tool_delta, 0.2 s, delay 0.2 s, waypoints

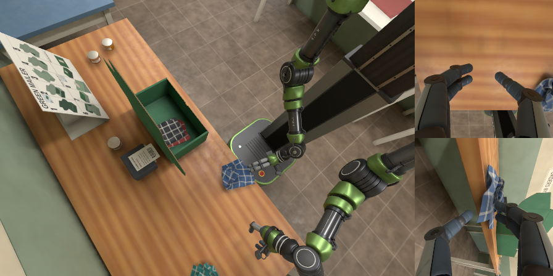R 334 939 167, -91 21 -36, -20 -98 -8, 39, tips 0 -28 145, 12 27 146, -12 28 146. L 292 820 -127, -14 98 -11, -53 1 85, 39, tips 0 29 146, 12 -28 146, -12 -28 147. Base. Camera 934, 11 94 32, 99 -12 0

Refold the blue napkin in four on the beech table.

R500503499500500500490t500504500i500496499m500494500 L500501500500500500499t500500500i500500500m500501500 B500500500
